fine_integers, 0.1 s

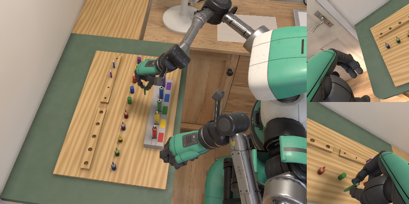R 541 -86 156, 5 -1 -100, 96 -29 5, 0, tips 15 39 124, 16 57 125, 7 44 67, -10 41 59, -21 40 54. L 381 248 280, 0 -1 -100, -99 -15 1, 42, tips 15 -18 124, 23 -75 125, 6 -75 125, -10 -40 66, -21 -39 59. Base. Camera 387 698 1121, 9 -59 -80, -99 -15 0
54101,-8574,15562,24993,18483,513,0,1516,3870,12419,1618,5692,12491,662,4372,6693,-955,4106,5929,-2140,4027,5400,38056,24846,27997,23705,-20447,59,4182,1513,-1807,12426,2341,-7479,12545,627,-7500,12516,-1026,-4025,6627,-2130,-3948,5911,0,0,0

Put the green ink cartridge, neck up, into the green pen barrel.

49762,-7933,16523,25342,18066,380,0,1511,4314,12263,1591,5364,12357,652,4358,6756,-963,4120,5899,-2107,4033,5412,38071,24848,27948,23710,-20447,52,4180,1523,-1729,12388,2339,-7486,12544,624,-7505,12512,-1029,-4029,6644,-2097,-3951,5911,-6,-5,1
